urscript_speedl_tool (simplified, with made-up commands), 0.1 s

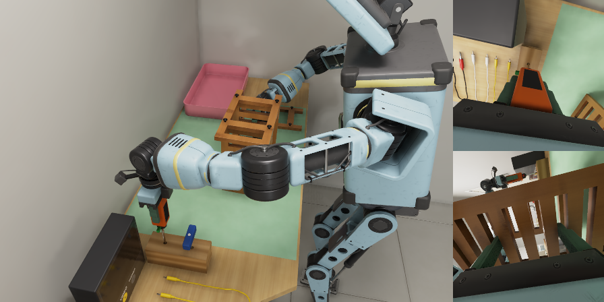R 107 822 1109, -26 0 -96, 0 100 0, 102. L -188 781 673, 1 100 -1, 22 1 98, 42. Base. Camera 992, 0 64 77, 100 0 0

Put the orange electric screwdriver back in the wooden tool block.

right: speedl(in_tool([0.000, 0.000, 0.000, 0.00, 0.00, 0.00]), a=5)
right: rq_move(102)
left: speedl(in_tool([0.003, 0.005, 0.077, 0.00, 0.00, 0.00]), a=5)
left: rq_move(181)
set_base([0.000, 0.000, 0.00])
